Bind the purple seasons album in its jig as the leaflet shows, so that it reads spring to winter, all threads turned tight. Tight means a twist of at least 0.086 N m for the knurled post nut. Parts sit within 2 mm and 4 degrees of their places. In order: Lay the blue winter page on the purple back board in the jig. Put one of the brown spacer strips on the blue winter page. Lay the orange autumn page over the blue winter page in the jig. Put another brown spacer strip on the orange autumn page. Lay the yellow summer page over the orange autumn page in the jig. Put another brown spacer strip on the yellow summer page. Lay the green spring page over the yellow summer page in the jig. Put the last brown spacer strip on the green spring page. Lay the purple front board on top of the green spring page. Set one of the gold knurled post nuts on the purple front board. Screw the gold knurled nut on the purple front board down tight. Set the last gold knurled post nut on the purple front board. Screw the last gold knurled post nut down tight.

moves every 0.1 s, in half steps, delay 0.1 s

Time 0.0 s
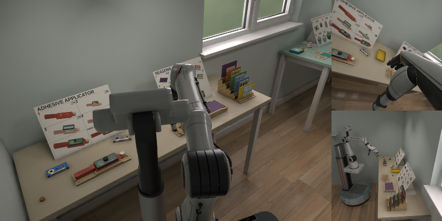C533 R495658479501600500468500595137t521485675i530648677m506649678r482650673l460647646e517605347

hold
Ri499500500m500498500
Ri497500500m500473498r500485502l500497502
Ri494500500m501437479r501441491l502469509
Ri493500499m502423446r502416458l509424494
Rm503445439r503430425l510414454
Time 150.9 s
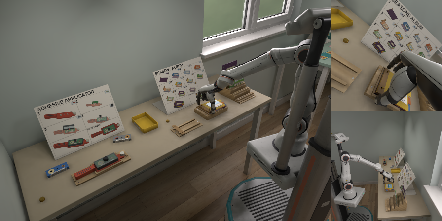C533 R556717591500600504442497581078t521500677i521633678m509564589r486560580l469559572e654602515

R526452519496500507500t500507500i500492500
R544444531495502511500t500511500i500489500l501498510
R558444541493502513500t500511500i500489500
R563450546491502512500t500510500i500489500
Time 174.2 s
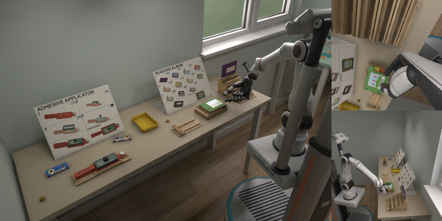C533 R593708606410534473531594516025t521535676i522599678m509562597r486557588l469557578e658603524

R483470486523472491500t501482500i500517500m500501507r500500503l501499505
R469476476523472491500t500482500i500517500r500500502
R455484465525472492500t500482500i500517500
R446488458524472493500t500482500i500517500r500500501
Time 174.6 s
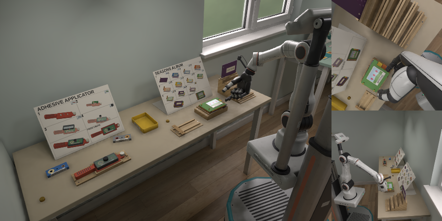C533 R588702601420547462532586539059t521512677i521622678m509562605r486557593l470555584e658602517

R445490456522472493500t500488500
R443490455523472491500
R433494447522472493500i502499501
R425500443519470498500i506491503
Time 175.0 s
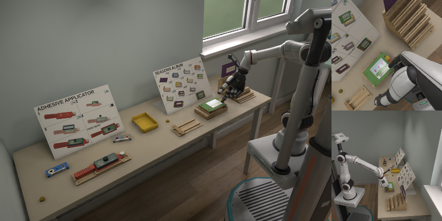C533 R579700593434562458530573562088t521497677i515648674m509562605r486557594l470555584e661602510

R417502441516466502500i508480507
R414500438514464503500i510466511
R411498435513460505500i512450517
R424504441514460503500i504478505
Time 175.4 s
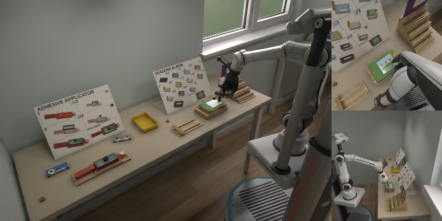C533 R564699582448575459522558578082t521497677i522636678m509562605r486557594l470555584e662602509

R440496451518466500500i498503499
R443498455521468499500i497511498
R438504456521470497500
R436510458522472495500
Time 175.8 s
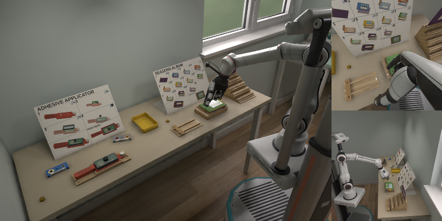C533 R551700572462583459502545590081t521496677i522634679m509562605r486557594l470555584e659602511

R436512460522472493500
R436514460522472493500
R434514457522472495500
R434514457522474495500
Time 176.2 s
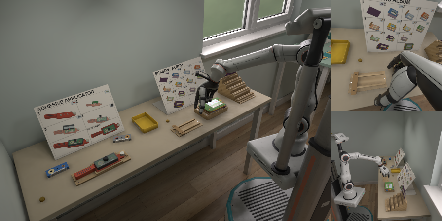C533 R537704563476592468484529594081t521496677i522635678m509562605r486557594l470555584e651602514

R436514458524474493500
R438514458524472493500
R436514458522472495500
R438518460522474495500
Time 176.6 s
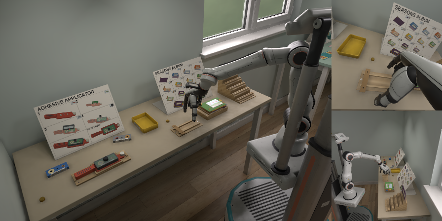C533 R523707555488598481465513593081t521496677i522636678m509562605r486557594l470555584e639604515

R443522462522474493500
R454532468520476494500
R467542476517478496500
R483544486515482497500
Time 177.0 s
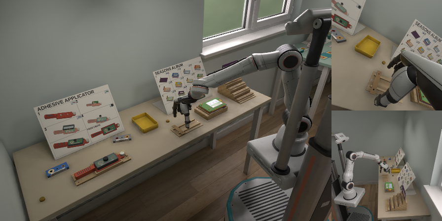C533 R511714548496600496448502585081t521496677i522636678m509562605r486557594l470555584e628608514

R492538492511488498500
R499522498506494501500
hold
R504500501
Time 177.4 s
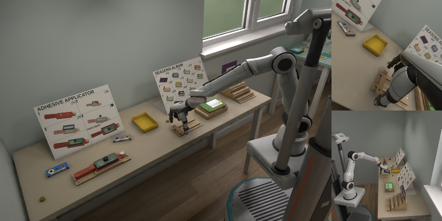C533 R509720546498600503441497581081t521496677i522636678m509562605r486557594l470555584e625609513

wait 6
R502498500
hold
hold
R502504500
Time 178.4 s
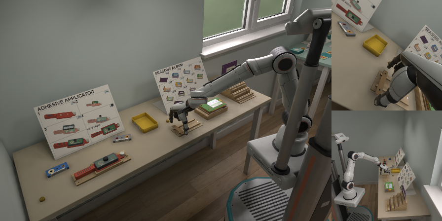C533 R509721546498600503441496581081t521496677i522636678m509562605r486557594l470555584e626609513

R502510500500500498500
R502516500
R502516500
R502516500
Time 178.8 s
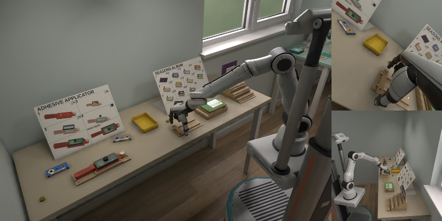C533 R509723547499600503441497581081t521496677i522636678m509562605r486557594l470555584e624610513

R501512502500500498500
R502506500
hold
hold
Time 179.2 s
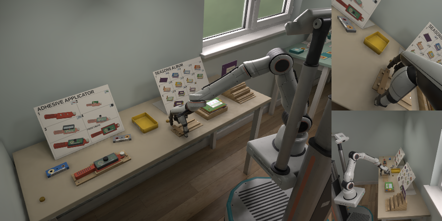C533 R509726547500600503441497581081t521496677i522636678m509562605r486557594l470555584e622610514

Rt500502500i500498500
Rt500504500i500496500
Rt500504500i500496500
Rt500504500i500496500
Rt500504500i500496500
Rt500504500i500496500
Rt500504500i500496500
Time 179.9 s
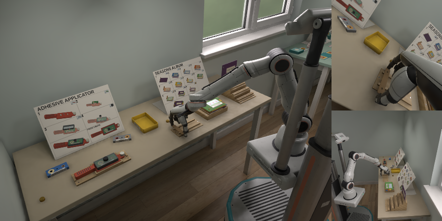C533 R509726547500600503441497581071t522503677i522629678m509562605r486557594l470555584e623610513

Rt500501500i500499500
Rt500505500i500495500m500500498r500500497l500500498
Rt500507501i500493501m500499495r500500496l501500496
R502496500r500500496l501501496
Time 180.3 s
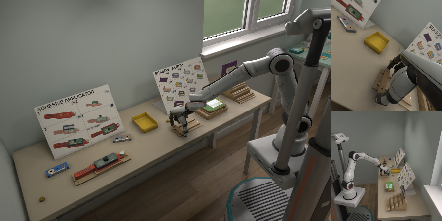C533 R509726547500600503441497581070t522504677i522628678m509562603r486557591l470555582e623610513

R505488503t500508500i500492500m500500495r500500496l501501496
R510476509i500492500m500500496r500500496l501501496
R523464522m500500496r500501496
R539456536m500500496r500501496l500501497
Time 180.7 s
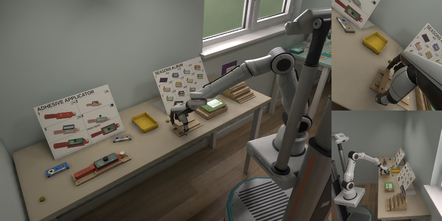C533 R511721549499600503441497581069t522505676i521627678m509562597r486557586l470557577e626608514

R554456550m500500496r500501496l500501497
R564460561498500500500m500500496r499501496l500501497
R570464568m500501496r499501497l500501497
R575468572
